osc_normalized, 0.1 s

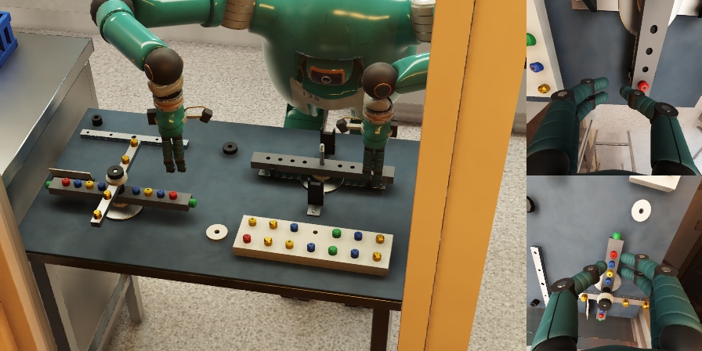R 547 -265 153, 0 1 -100, 98 22 0, 19, tips 0 -19 146, 12 17 147, -12 17 147. L 444 137 87, 0 0 -100, -100 2 0, 15, tips 0 17 145, 12 -16 146, -12 -16 146. Base. Camera 1830 212 1303, -73 -17 -66, -19 98 -4

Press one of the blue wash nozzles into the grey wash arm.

[0.000, 0.000, 0.000, 0.000, 0.000, 0.000, 0.70, 0.000, 0.000, 0.000, 0.000, 0.000, 0.000, 0.000, 0.000, 0.000, 0.125, -0.016, 0.000, -0.001, 0.007, 0.001, 0.71, 0.000, 0.008, 0.004, 0.000, 0.000, 0.000, 0.000, 0.000, 0.000, 0.000, 0.000, 0.000]
